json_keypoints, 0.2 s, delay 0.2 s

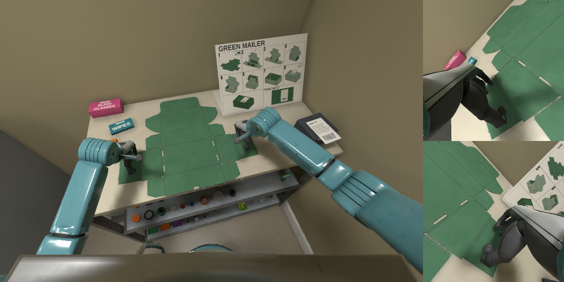R 537 -121 30, -11 -3 -99, 96 26 -11, 29, tips 16 16 107, 16 77 107, 6 44 74. L 441 288 29, -12 -4 -99, -97 -22 13, 40, tips 15 -10 116, 15 -86 119, 6 -43 74. Base. Head 0 54. Camera 118 0 623, 58 0 -81, 0 -100 0
{"right": {"points": [550.0, -117.4, 149.6, 513.5, -127.3, 33.0, 560.6, -114.7, 27.6], "thumb": [16.1, 16.3, 106.8], "index": [16.0, 77.0, 107.3], "middle": [6.0, 43.7, 74.0]}, "left": {"points": [456.3, 292.3, 148.0, 412.3, 281.5, 32.9, 470.5, 294.5, 25.1], "thumb": [15.4, -9.6, 115.6], "index": [14.7, -86.3, 119.2], "middle": [6.1, -43.3, 73.8]}, "base": [0.0, 0.0, 0.000], "head": [-0.001, 0.950]}

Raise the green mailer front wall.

{"right": {"points": [459.0, -81.1, 185.7, 442.2, -86.0, 64.5, 488.8, -70.8, 67.3], "thumb": [16.0, 16.1, 106.7], "index": [15.8, 77.0, 107.2], "middle": [6.0, 43.7, 74.1]}, "left": {"points": [482.6, 265.5, 181.5, 430.4, 262.5, 67.2, 504.6, 258.3, 58.0], "thumb": [15.8, 1.0, 124.7], "index": [14.8, -96.2, 125.9], "middle": [6.1, -43.3, 73.9]}}
